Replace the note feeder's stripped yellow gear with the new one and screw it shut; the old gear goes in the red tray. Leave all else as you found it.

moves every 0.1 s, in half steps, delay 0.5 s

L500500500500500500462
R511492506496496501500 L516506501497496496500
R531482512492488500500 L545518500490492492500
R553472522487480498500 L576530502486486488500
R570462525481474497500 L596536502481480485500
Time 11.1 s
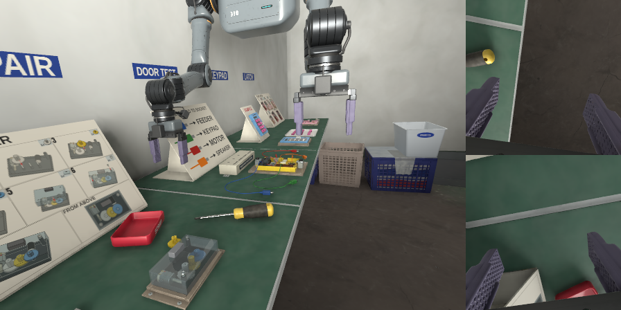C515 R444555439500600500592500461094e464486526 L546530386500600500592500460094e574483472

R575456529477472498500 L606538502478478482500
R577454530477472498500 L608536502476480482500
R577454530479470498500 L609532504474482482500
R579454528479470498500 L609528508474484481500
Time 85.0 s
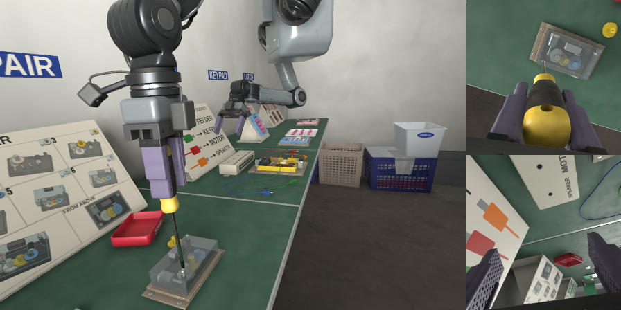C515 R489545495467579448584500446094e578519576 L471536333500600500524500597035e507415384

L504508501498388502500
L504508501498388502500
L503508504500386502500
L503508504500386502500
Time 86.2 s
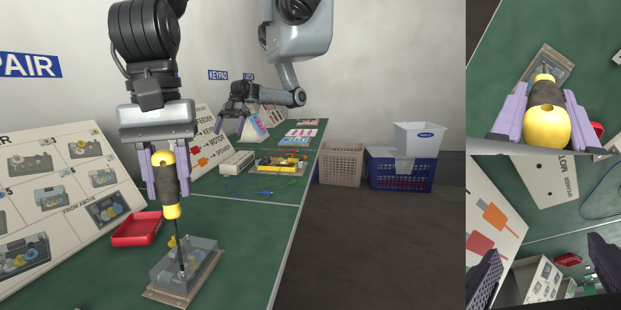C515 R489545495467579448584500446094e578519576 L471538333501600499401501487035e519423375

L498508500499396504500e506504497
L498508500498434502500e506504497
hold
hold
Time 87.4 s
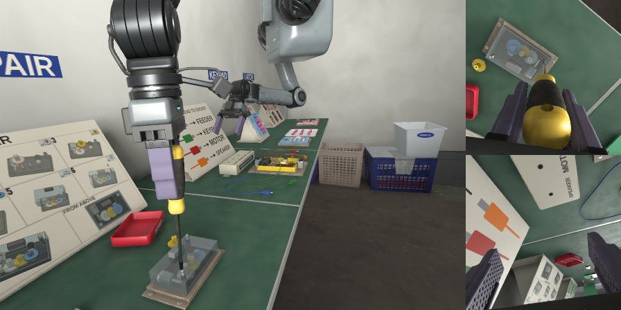C515 R488545496467579448584500446094e578519576 L471536334499600500502500400035e525427372

L516500532501502514500e563616519
L517500527501500514500e557588524
L525502534500500520500e573576531
L532504549501500528500e602572544
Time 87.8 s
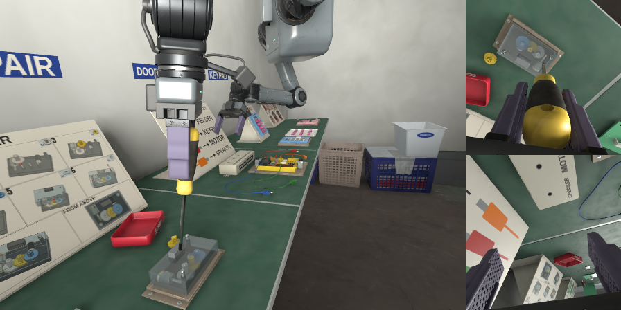C515 R489545495467579448584500446094e578519576 L476531339486599500502500400035e547436366

L539508558500500535500e617562557
L540514560501502536500e616564574
L535520556501502536500
L531526555501500536500
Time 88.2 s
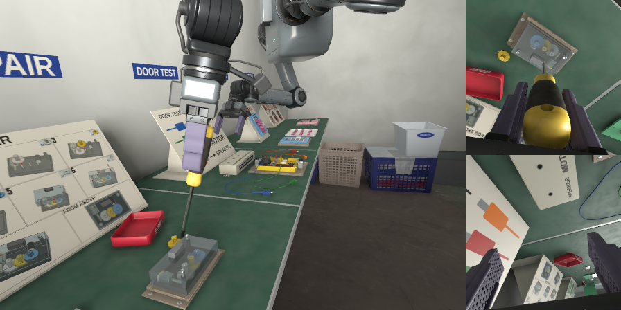C515 R489545495467579448584500446094e578519576 L479531346474597500501500400035e563462369

L531532555501500536500e572580623
L531538555500502535500e559572629
L527542554499500537500e549556627
L526548550499500537500e540542623
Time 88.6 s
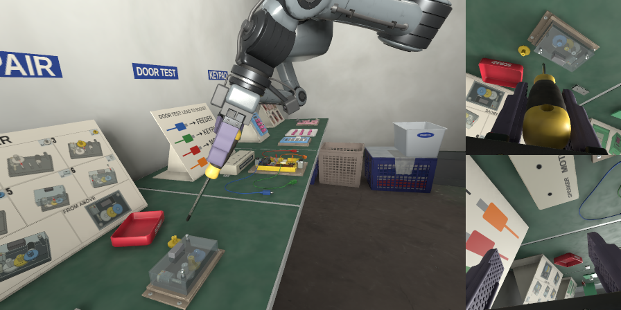C515 R489545495467579448584500446094e578519576 L487533358450587500500500400035e587477382

L524554550500500535500
L522556551500500535500
L520558549501500536500
L517560548501500536500
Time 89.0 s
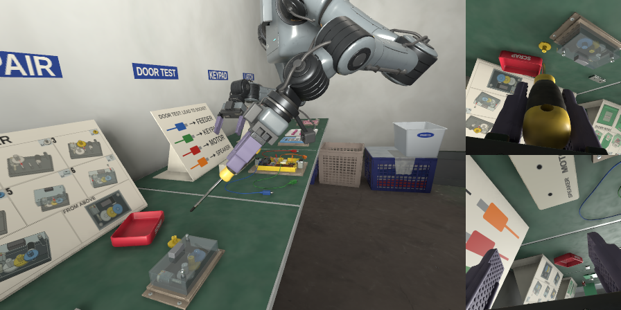C515 R489545496467579448584500446094e578519576 L494540370429570501499500400035e603493407

L513560546500500535500
L510560543500500531500e486516521
L508558531499500527500e482514499
L505552517500500520500
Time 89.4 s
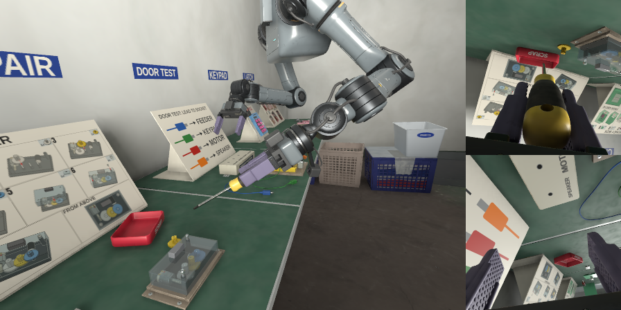C515 R489545496467579448584500446094e578519576 L499552382412548501499500400035e609501432

L503548507501500516500
L503548504501500514516
L502534500500500510500
L500514500
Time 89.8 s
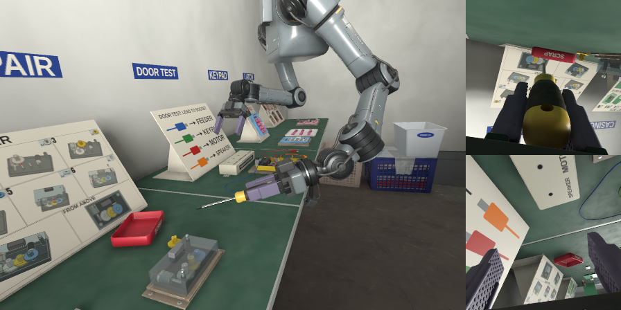C515 R489545496467579448584500446094e578519576 L502566391403525501499500400035e607505443

hold
hold
hold
hold
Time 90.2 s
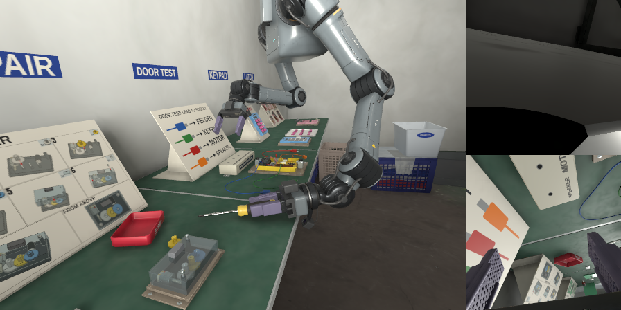C515 R489545495467579448584500446094e578519576 L503577393401512500500500400035e601509438

hold
L504482499500502488500
L506462499499502476480
L505458493492508471500
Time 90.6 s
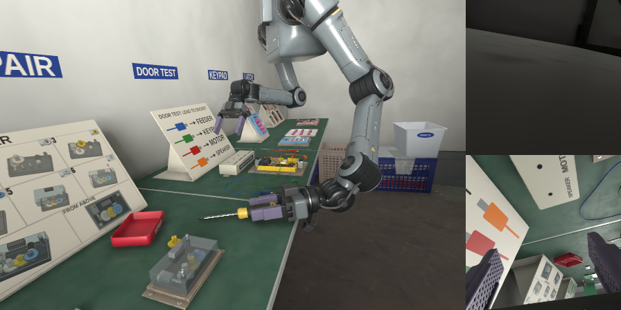C515 R489545495467579448584500446094e578519576 L503577393401511500500500400051e599510437

L496464489485518472500
L482474481479526475500
L473484477475532478500
L471490475474536479500
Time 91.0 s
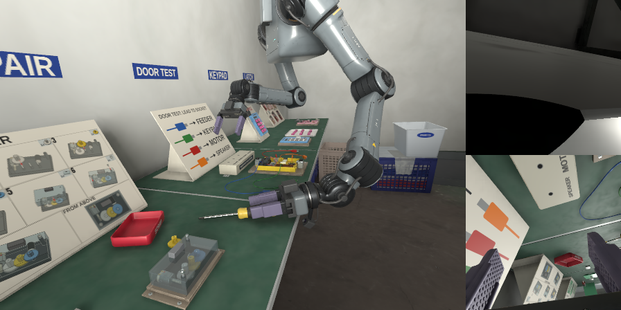C515 R488545495467579448584500446094e578519576 L503575393402517501499500400051e601509438

L471494475472538481500
L470498473472538481500
L470498473472538481500
L470496471472538481500
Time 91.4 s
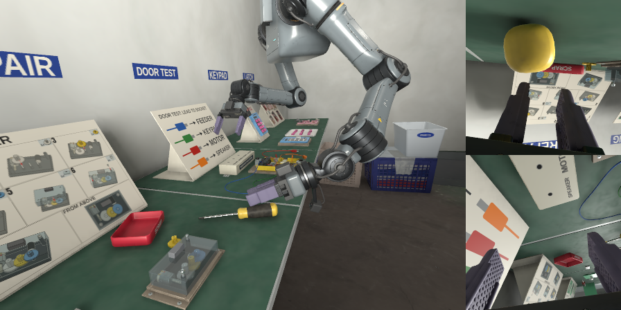C515 R489545495467579448584500446094e578519576 L501568390408538512483489402031e608503434

L470498471472538481500
L470498471472540481500
L472498471472540481500
L472496469472538483500
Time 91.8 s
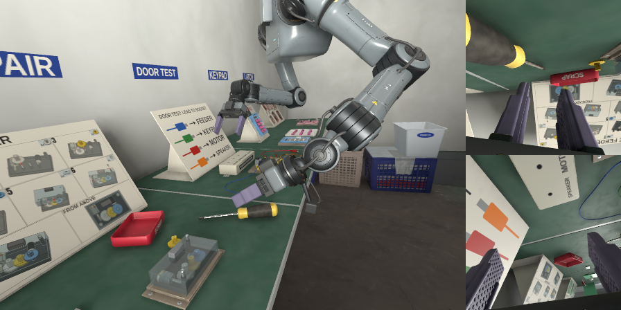C515 R489545495467579448584500446094e578519576 L495567384421555527453474416031e603497412

L472496469472538483500
L473496466472538481500
L473496464472538481500e416454453
L471494467472538481500e414460463
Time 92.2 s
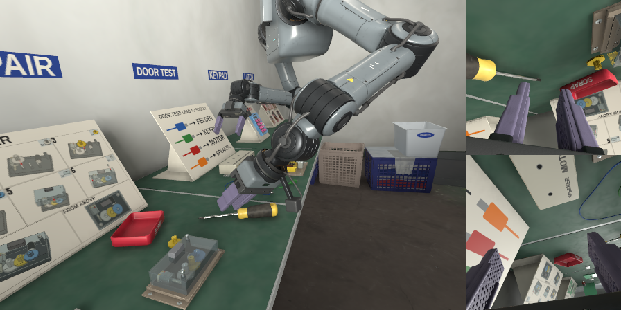C515 R489545495467579448584500446094e578519576 L488566378439572534427466441031e591489392

L471494467470538481500e414466474
L473494462470538481500e416482487
L474496460472538481500e416500500
L473496462472536483500
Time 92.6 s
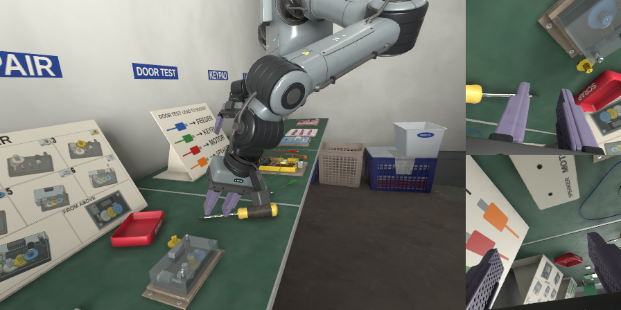C515 R489545495467579448584500446094e578519576 L482566371460586532409468472031e574478378

L471496465474536482500
L471502465477532484500
L467508464479528488500
L471522465486518490500
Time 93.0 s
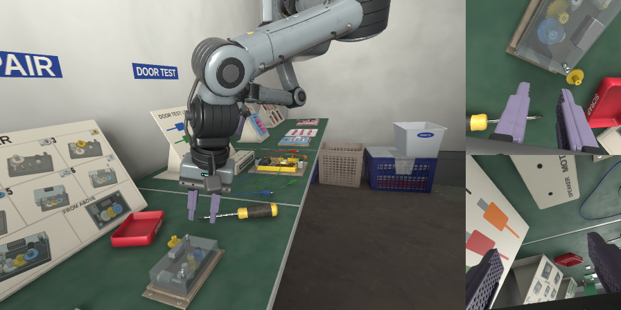C515 R489545495467579448584500446094e578519576 L476564362481596520402480506031e555472372

L476534470493508495500
L484538483
L493536493498500500468
L498522498
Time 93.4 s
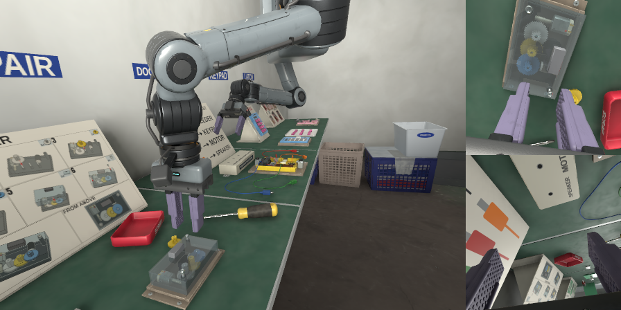C515 R489545495467579448584500446094e578519576 L470564354497600505406495534031e539473374

hold
hold
hold
hold
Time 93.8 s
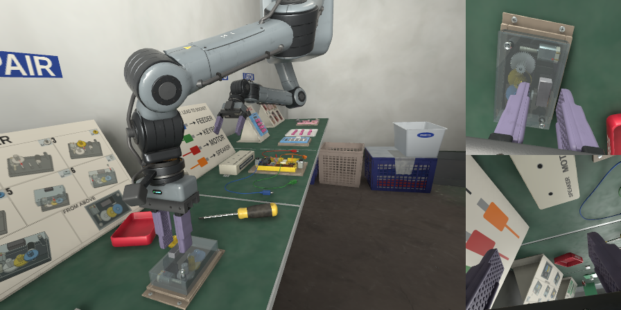C515 R489545495467579448584500446094e578519576 L466571348500600500408500540031e526476379

hold
hold
L500496500
L500490500
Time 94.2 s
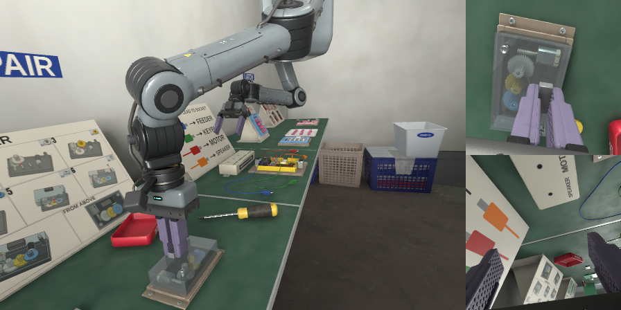C515 R489545495467579448584500446094e578519576 L465573348500600500408500540012e525477380

L500484500
L500480500
L500486500
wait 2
L500474500
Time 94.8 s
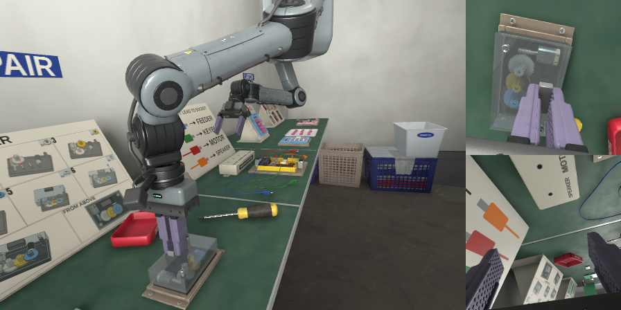C515 R489545495467579448584500446094e578519576 L465571348500600499408500540012e526477380

L504452497
L520460488
L541480482
L565496476
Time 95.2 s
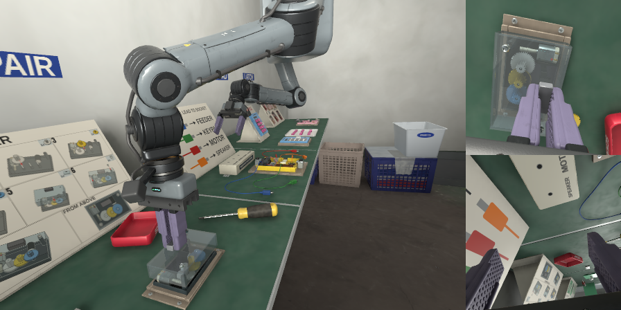C515 R489545495467579448584500446094e578519576 L465569348500600500408500540012e527476379

L577506467
L567512469
L551520478
L526536489
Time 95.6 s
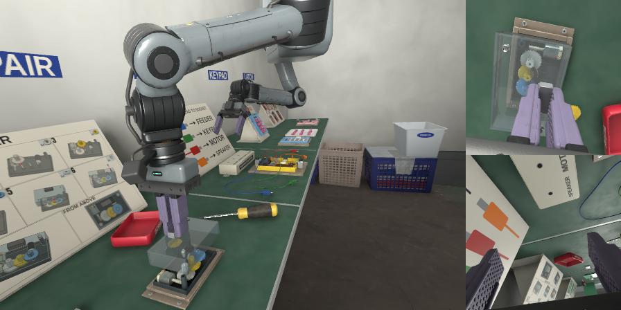C515 R488545495467579448584500446094e578519576 L468562347500600499408500540012e531473376

L509548496
L500544502
L498532500
L500524500
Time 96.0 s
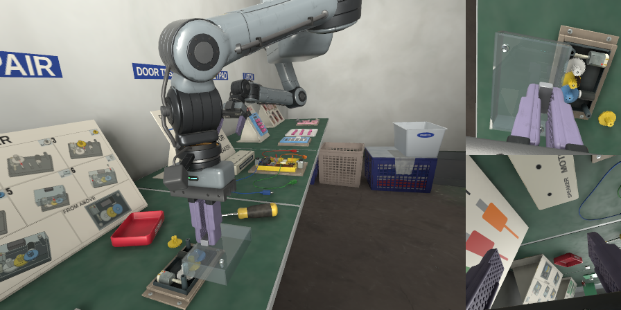C515 R489545495467579448584500446094e578519576 L483563340500600499408500540012e543468371

L500516498500500500513
hold
hold
hold
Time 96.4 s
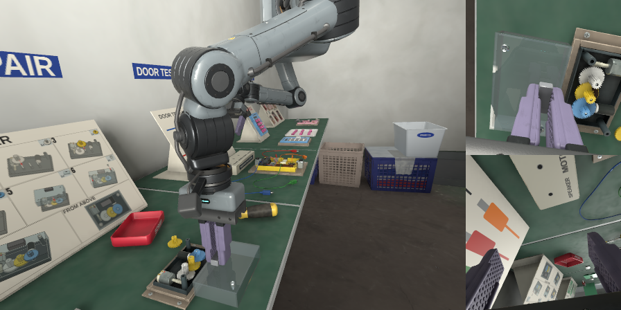C515 R489545496467579448584500446094e578519576 L486573340500600500408500540012e543471373

hold
hold
L500500500
hold
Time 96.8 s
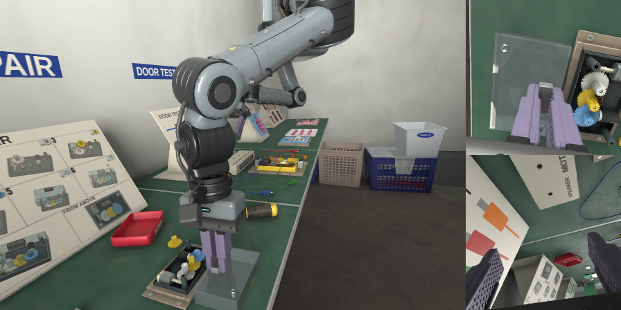C515 R489545495467579448584500446094e578519576 L485575339500600500408500540012e541473374

hold
L500474500
L498452502500500500496
L489460508
L477482521
L464496535
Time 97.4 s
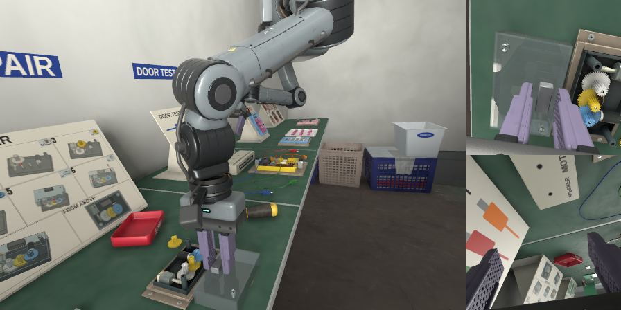C515 R489545495467579448584500446094e578519576 L486575340500600500408500540025e541473374

L457502541
L462508536
L472512526500502500500
L486518513
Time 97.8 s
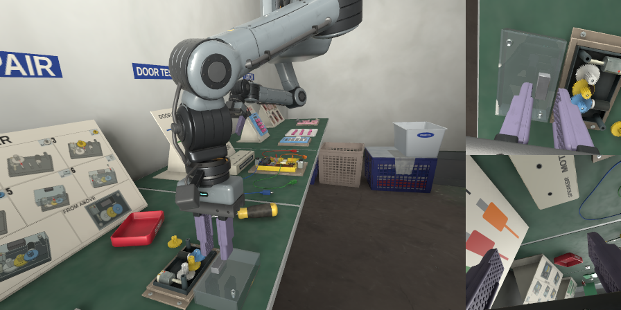C515 R489545495467579448584500446094e578519576 L485568340500600500408500540025e543469372

L495524505
L500526500
L500524500
L500518500
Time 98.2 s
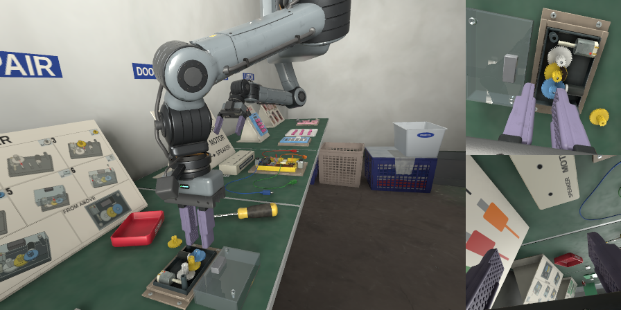C515 R489545495467579448584500446094e578519576 L476569348500600500408500540021e539473374

L500512498
hold
hold
L500500500500500500478
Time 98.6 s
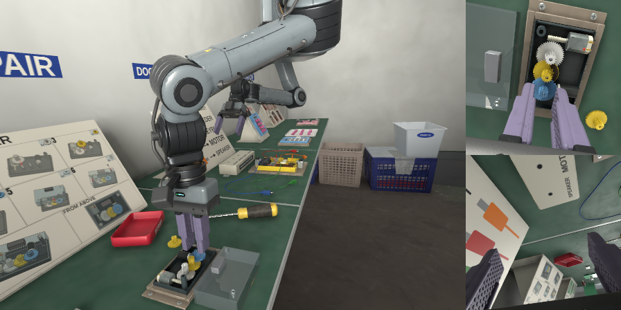C515 R489545495467579448584500446094e578519576 L475573350500600500409500541021e536476376

hold
hold
hold
hold
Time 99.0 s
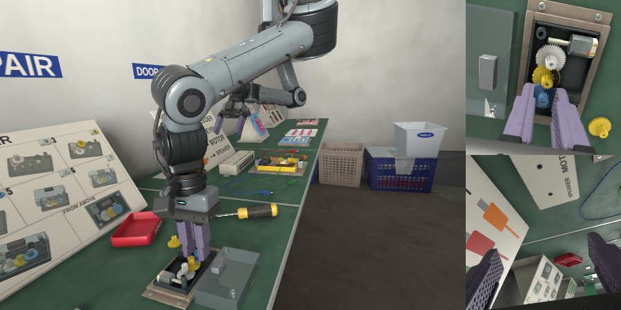C515 R489545495467579448584500446094e578519576 L474576350500600500409500541021e535477377

hold
hold
hold
L500488500
L500474500
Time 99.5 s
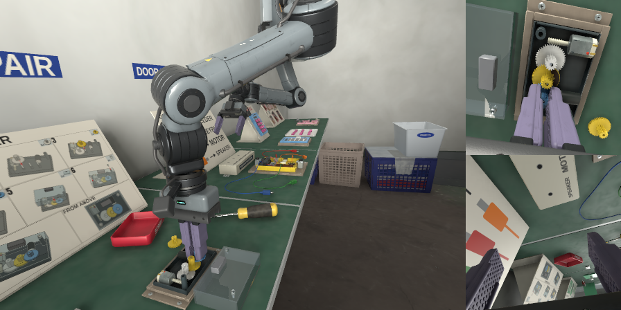C515 R489545495467579448584500446094e578519576 L474576350500600500409500541009e535477377

L500460500
L503454504e518484488
L510464519
L518482539
L528496564
L533504577
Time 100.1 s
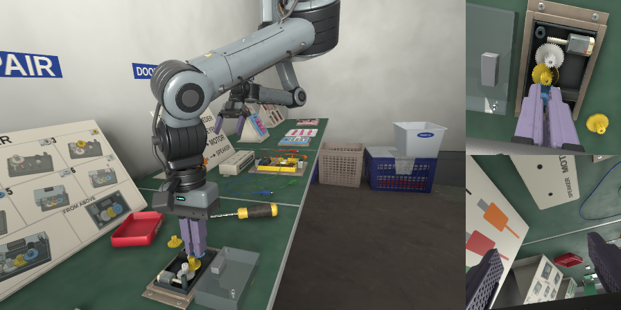C515 R489545496467579448584500446094e578519576 L474574350500600500409500541008e536476376

L531514567
L522522551
L511536526
L503548507
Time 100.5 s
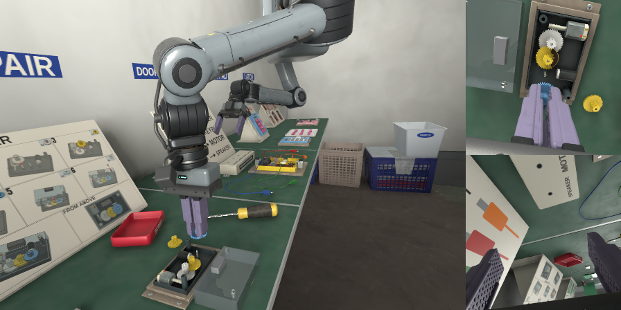C515 R489545495467579448584500446094e578519576 L476566354500600500409500541008e542472373

L500550500
L500544500
L500530500
L498516498498500500511
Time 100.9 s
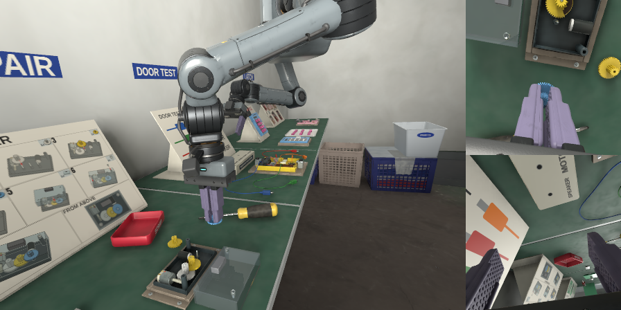C515 R489545495467579448584500446094e578519576 L483569368500600500409500540008e549470372

L500508498
L500504500500500500500
L502502500
hold
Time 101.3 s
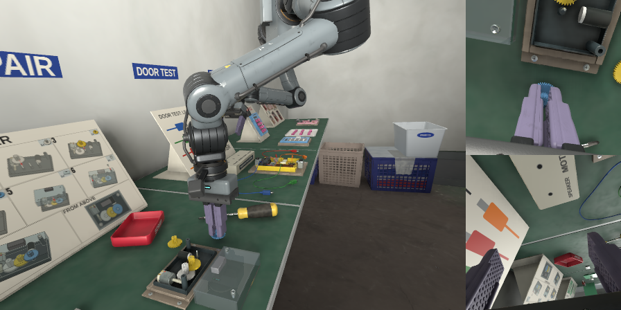C515 R489545495467579448584500446094e578519576 L483579370501600500409500541008e548477374

hold
hold
hold
L500484500
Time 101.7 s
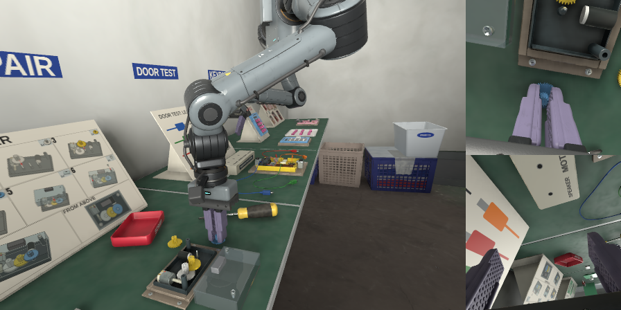C515 R489545495467579448584500446094e578519576 L483581369500600500409500541018e548478375

L500466500
L500448498
L497438496500500500503
L493454483
L486476468
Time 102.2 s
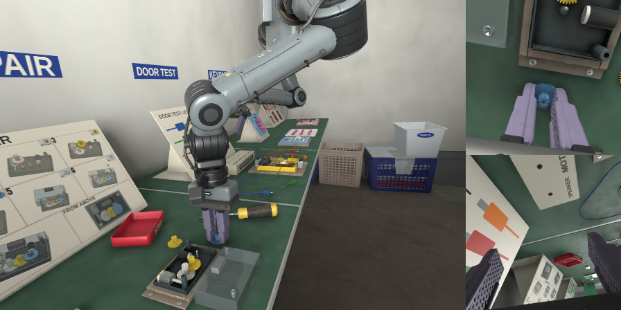C515 R489545495467579448584500446094e578519576 L483581369500600500409500541019e548478375

L476486450
L470490437
L468498429
L471508432
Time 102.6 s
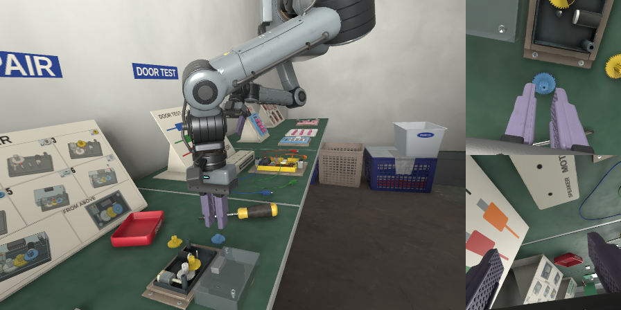C515 R489545495467579448584500446094e578519576 L483571369500600499409500541019e549471372

L475514446
L480516459
L490522478
L499526492
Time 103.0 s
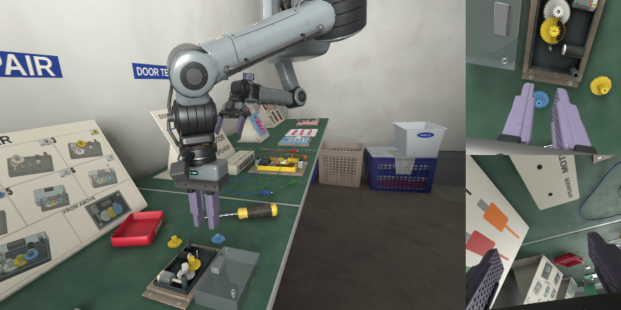C515 R489545496467579448584500446094e578519576 L478567358500600500409500541022e544471372

L502526500
L500522500
L498516498
L500512500
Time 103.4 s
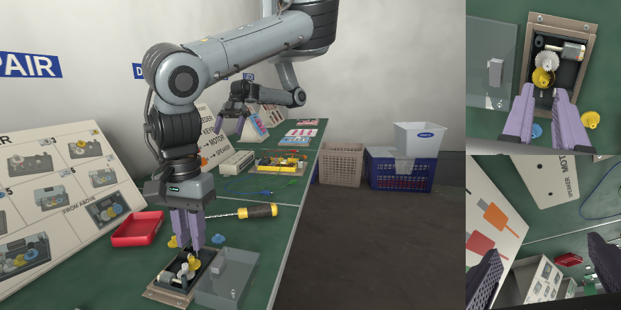C515 R489545495467579448584500446094e578519576 L473569346500600500409500541022e533475376

hold
L500502500
hold
L500500500500498500477
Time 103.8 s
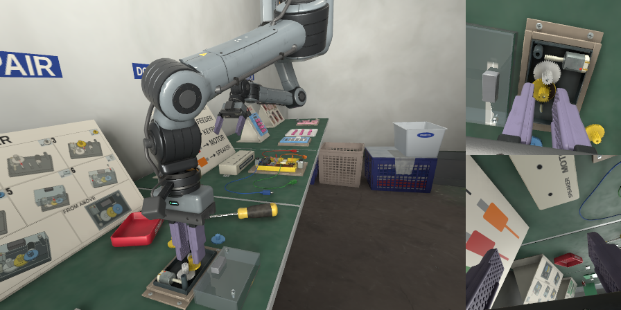C515 R489545496467579448584500446094e578519576 L473575345500600500409500541022e531477378

hold
L500500500
hold
hold
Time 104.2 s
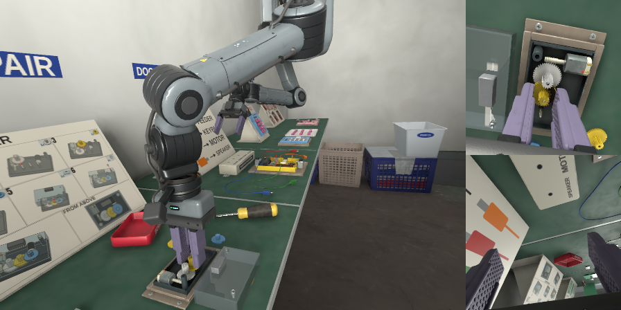C515 R489545496467579448584500446094e578519576 L473576345500600500409500541022e530478379

hold
hold
hold
hold
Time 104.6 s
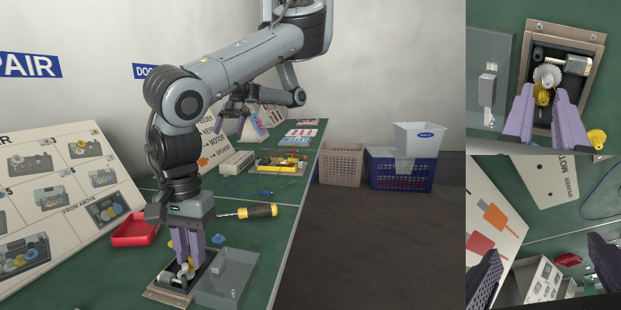C515 R489545495467579448584500446094e578519576 L472576345500600500408500540022e530478379

hold
L500488500
L500476500
L500462500
L498454502
L487464515
L469480530
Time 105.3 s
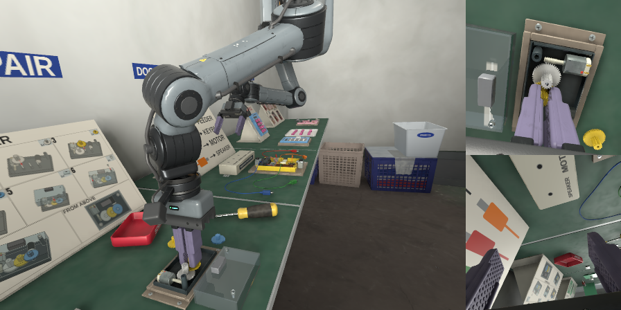C515 R489545495467579448584500446094e578519576 L472576345500600500408500540008e530478379

L452488550
L440488560
L437490565
L437496565
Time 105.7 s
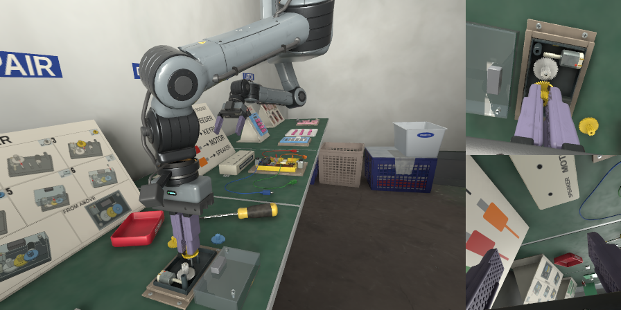C515 R489545495467579448584500446094e578519576 L472569345500600499408500540008e533474376

L437502563
L437508565
L437512565
L440518560
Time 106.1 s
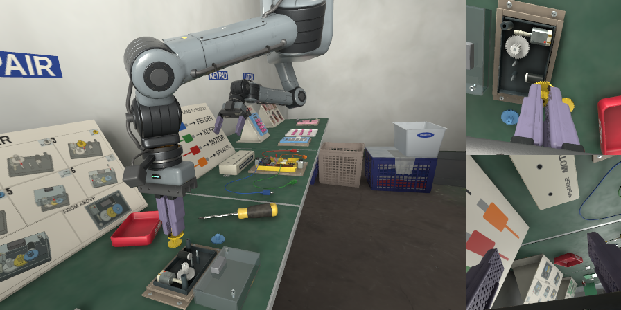C515 R489545495467579448584500446094e578519576 L463565355500600500408500540008e528475378

L449518550
L462518538
L481528520
L495540505
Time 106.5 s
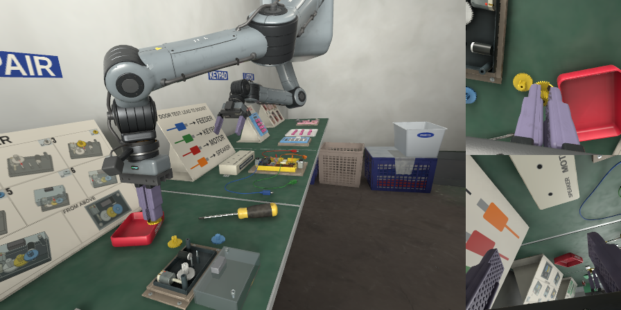C515 R489545495467579448584500446094e578519576 L448565369500600500408500540008e517478385

L500542500
L500536500
L500526500
L500516500500502502511
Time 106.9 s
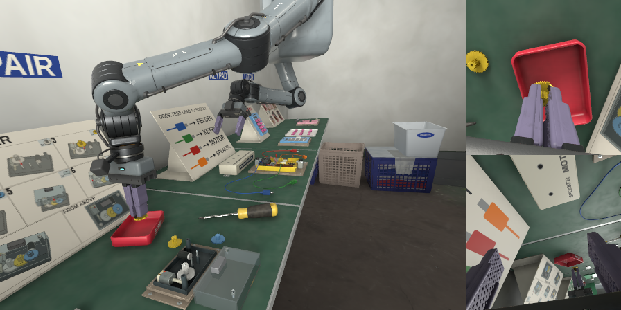C515 R488545496467579448584500446094e578519576 L437569381501600500408501540008e506480394

hold
L500502498500500500500
hold
hold
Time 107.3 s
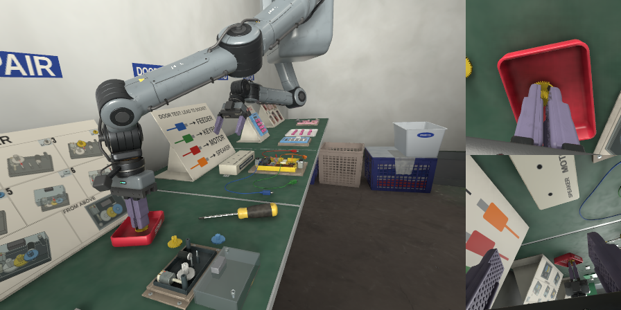C515 R489545496467579448584500446094e578519576 L437577381501600500408501540008e503482398

hold
hold
hold
L500490500
